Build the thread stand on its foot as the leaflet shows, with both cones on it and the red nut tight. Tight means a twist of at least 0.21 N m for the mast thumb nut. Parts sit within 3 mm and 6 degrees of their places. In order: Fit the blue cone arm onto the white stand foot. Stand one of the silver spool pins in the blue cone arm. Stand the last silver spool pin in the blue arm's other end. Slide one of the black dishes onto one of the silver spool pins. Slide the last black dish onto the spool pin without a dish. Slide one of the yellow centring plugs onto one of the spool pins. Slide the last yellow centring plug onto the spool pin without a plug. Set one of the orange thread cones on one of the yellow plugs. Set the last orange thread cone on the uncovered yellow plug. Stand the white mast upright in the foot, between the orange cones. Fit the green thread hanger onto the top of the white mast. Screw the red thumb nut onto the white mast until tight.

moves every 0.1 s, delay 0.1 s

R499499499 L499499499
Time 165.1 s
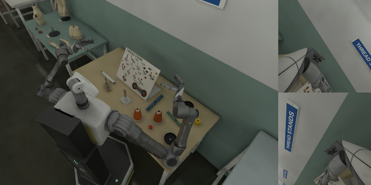C550 R549696443438490578578503563104t509490633i525612635m507613635r489613631e550778349 L401699543598490485485502401104t509510633i525388635m507387635r489387631e305770481

R499497499 L499497499
R499492499e500493501 L499492499e501493501
R500486499e499486501 L500485499e501486500
R499480499e499480500 L500479499e500480500
R499475499e502476500 L499475499e500477502
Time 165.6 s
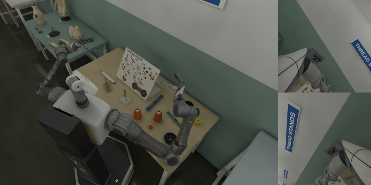C550 R549692443438490578578503563104t509490633i525612635m507613635r489613631e550774349 L401694543598490485485501401104t509510633i525388635m507387635r489387631e305766482

R499473499e504474501 L499474499e500476503
R500476499e502477501 L499477499e500478502
R500479499e500480501 L499479499e500480500
R499480499e499480501 L499479499e500480500
R499478499e500479500 L499478499e500479501
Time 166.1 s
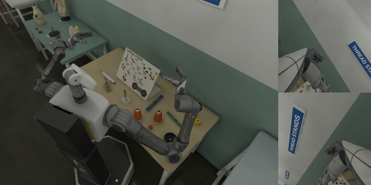C550 R549680443438490578578503563104t509490633i525612635m507613635r489613631e551761349 L401683543598490485485501401104t509510633i525388635m507387635r489387631e305754482

R499478499e500479500 L500479499e501479501
R499479499e500480501 L500479499e501480500
R499479499e500480501 L499478499e501479500
R499478499e500479501 L499478499e500479500
R499479499e499480500 L499480499e500480499
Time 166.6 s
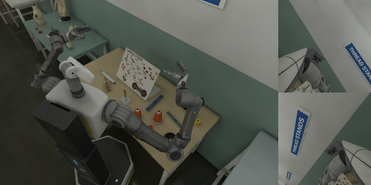C550 R548669443438490578578503563104t509490633i525612635m507613635r489613631e551750349 L401671543598490485485501401104t509510633i525388635m507387635r489387631e305743482

R500484499e496484500 L499485499e501483497
R500491499e496492500 L499491499e501490498
R499497499
hold
hold
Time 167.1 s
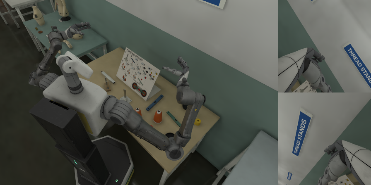C550 R548662443438490578578503563104t509490633i525612635m507613635r489613631e550743349 L401665543598490485485501401104t509510633i525388635m507387635r489387631e305736481

hold
hold
R497498498500497507500 L492502502499498505500
R495497498499494516500 L484508508498496510500
R493498499497491526500 L479521512497492518500
R492499501496489533500 L478534515497488525500
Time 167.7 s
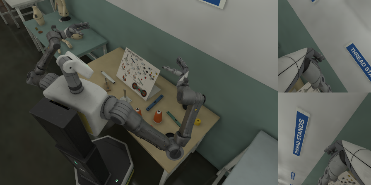C550 R548661443436483575574512566104t509490633i525612635m507613635r489613631e550744349 L398667545599497488488499401104t509510633i525388635m507387635r489387631e301732480

R493500502495487536500 L477538515497486527500
R495500502495487536500 L476539513497486528500
R496500502494488536500 L474537511498485528500
R497499501493488535500 L473533509500485527500
R497499501493487535500 L476524507501488522500
